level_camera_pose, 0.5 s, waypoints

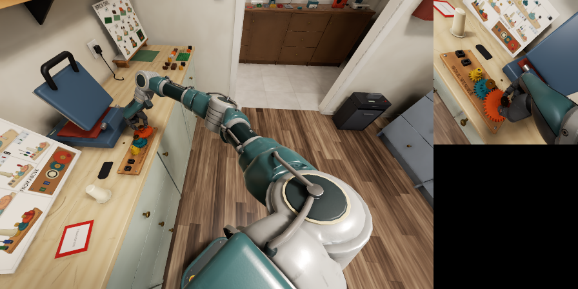R -344 505 479, 0 100 0, -95 0 -32, 10, tips 15 29 125, 16 64 125, 7 44 73, -10 41 65, -21 40 59. Base. Camera 573, 0 80 60, 100 0 0
R414626370500600500405500468010t500500500i500500500m500500500r500500500l500500500 B500500500

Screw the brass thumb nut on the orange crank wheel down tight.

R414626370500600500413500550000t502519494i502482493m500500494r500500494l500500495
